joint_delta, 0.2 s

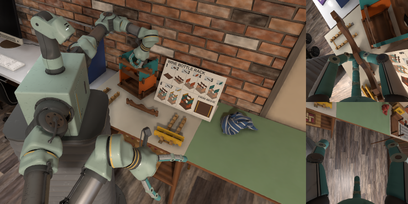R joints 52 82 -24 141 113 -92 137, 408 -307 397, 61 26 -75, 56 -81 18, 142, tips 0 -82 147, 71 41 147, -71 41 147. L joints 124 75 -123 115 -144 149 31, 305 484 307, -36 28 -89, 59 81 1, 6, tips 0 15 145, 5 -8 142, -6 -7 142. Torso joints 497. Base. Camera 323 -710 1020, 7 76 -64, 100 -4 6

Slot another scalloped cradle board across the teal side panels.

L606508398384425504308508t500476485i479516482m521516482 B500500500
